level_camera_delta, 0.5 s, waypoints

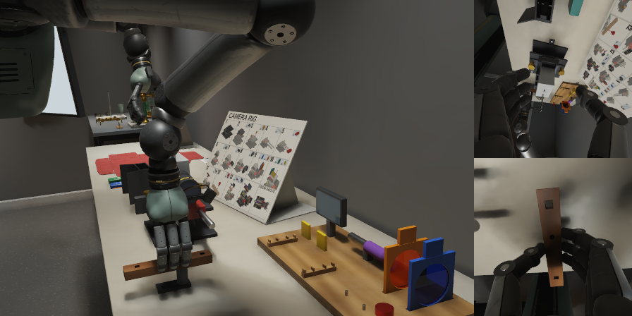R -145 360 777, 0 100 1, 35 1 -94, 19, tips 0 -18 144, 23 18 146, 0 18 146, -23 19 146. L -249 133 1267, 24 88 -41, 86 0 51, 70, tips 0 45 145, 23 -43 146, 0 -43 147, -23 -43 147. Base. Camera 406, -1 21 98, 100 5 0

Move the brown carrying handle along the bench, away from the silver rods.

R502478497500500500485t500538475i500476489m500477490r500476489 L500500500500500500501t500500500i500499500m500499500r500500500 B500500500
